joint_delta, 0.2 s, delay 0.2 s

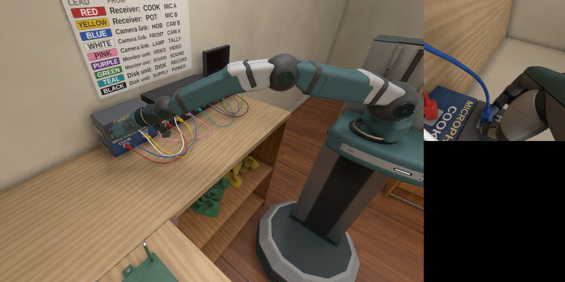R joints 51 70 45 -2 -68, 593 -691 116, -3 -85 -52, 100 -5 3, 5, tips 14 34 124, 15 62 125, 7 45 63. Torso joints 650. Base. Camera 801 -34 540, -58 -53 -62, -67 74 0

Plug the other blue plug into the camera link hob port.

R500498503500500502t500498500i500502500m500500500 B500500500
